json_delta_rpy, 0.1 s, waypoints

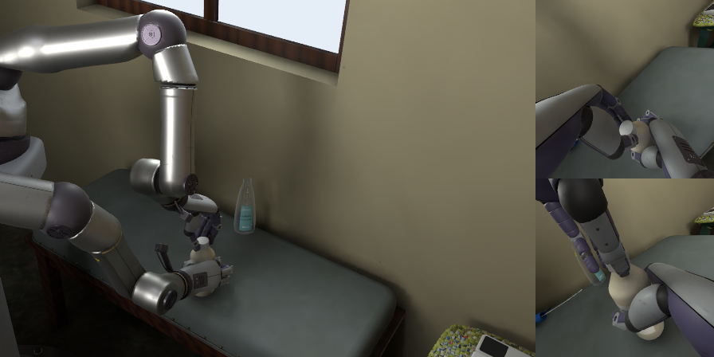R 441 300 55, -43 73 -53, 87 50 -2, 50, tips 22 36 137, 26 90 141, 6 116 138, -18 116 134. L 458 275 154, 0 0 -100, -48 -88 0, 19, tips 21 -33 136, 24 -71 138, 6 -66 137, -13 -64 134. Camera 832 -688 989, -19 82 -53, 96 27 7

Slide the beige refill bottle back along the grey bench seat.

{"right": {"position": {"x": -2.5, "y": 2.0, "z": -0.8}, "rotation": {"roll": -0.1, "pitch": -2.1, "yaw": 0.6}, "grip": 0.33, "thumb": {"thumb_x": 1.9, "thumb_y": 29.9, "thumb_z": -9.7}, "index": {"index_x": -1.2, "index_y": -14.5, "index_z": -0.1}, "ring": {"ring_x": 0.0, "ring_y": -0.1, "ring_z": 0.0}}, "left": {"position": {"x": 1.8, "y": -1.4, "z": -3.0}, "rotation": {"roll": 0.0, "pitch": 0.0, "yaw": -10.0}, "grip": 0.04, "thumb": {"thumb_x": -1.0, "thumb_y": -37.0, "thumb_z": -17.0}, "index": {"index_x": -2.0, "index_y": 25.2, "index_z": -10.0}, "middle": {"middle_x": 0.0, "middle_y": 9.8, "middle_z": -4.4}, "ring": {"ring_x": -0.4, "ring_y": 0.0, "ring_z": 0.5}}}
